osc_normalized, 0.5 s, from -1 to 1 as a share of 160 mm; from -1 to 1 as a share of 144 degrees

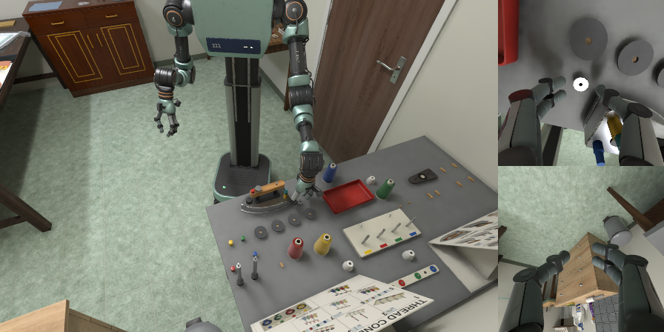R 390 -278 189, 39 -11 -91, 36 93 5, 32, tips 0 -25 145, 12 24 147, -12 24 147. L 577 343 38, 0 0 -100, 70 -71 0, 44, tips 0 31 146, 12 -30 146, -12 -30 147. Base. Camera 1189 199 942, -65 -8 -76, -12 99 0

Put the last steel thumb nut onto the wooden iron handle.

[0.000, 0.000, 0.000, 0.000, 0.000, 0.000, 0.49, 0.000, 0.000, 0.000, 0.000, 0.000, 0.000, 0.000, 0.000, 0.000, -0.002, -0.001, -0.100, 0.000, 0.000, 0.000, 0.29, 0.000, 0.000, 0.000, 0.000, 0.000, 0.000, 0.000, 0.000, 0.000, 0.000, 0.000, 0.000]
